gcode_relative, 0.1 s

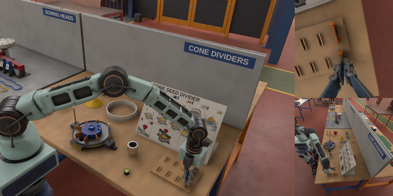R 422 -509 890, 0 0 -100, 0 -100 0, 2. Base. Camera -275 -724 1714, 72 46 -52, 56 -83 5

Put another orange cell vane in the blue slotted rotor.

G91 G1 X0.0 Y0.0 Z3.0 A0.0 B0.0 C0.0 S0.0
